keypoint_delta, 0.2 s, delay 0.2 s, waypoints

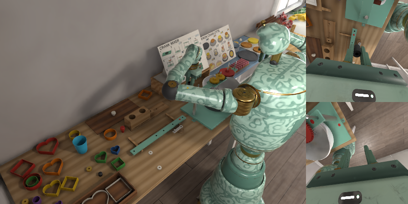R 742 824 1412, -1 100 -1, 88 1 47, 42. L 214 825 1128, 0 100 0, 68 0 -74, 20. Base. Camera 1943, 0 65 76, 100 0 0

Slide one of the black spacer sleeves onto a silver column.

R499500499501500500501500500 L499500500487500514512501486 B500468500
